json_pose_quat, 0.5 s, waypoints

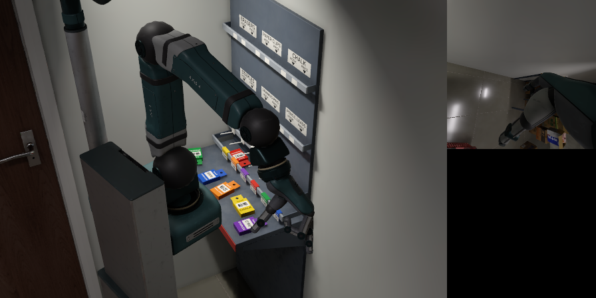R 29 -416 512, -40 1 -92, 50 -84 -23, 72, tips 15 -12 123, 16 106 124, 6 43 74. Base. Camera -568 -957 1287, 53 63 -57, 75 -66 -3
{"arm": {"position": [0.029, -0.416, 0.512], "rotation": [0.063, -0.938, -0.278, 0.196], "gripper": 0.072, "thumb": [0.015, -0.012, 0.123], "index": [0.016, 0.106, 0.124], "middle": [0.006, 0.043, 0.074]}, "base": [0.000, 0.000, 0.000]}

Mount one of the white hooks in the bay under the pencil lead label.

{"arm": {"position": [0.030, -0.416, 0.388], "gripper": 0.071}}
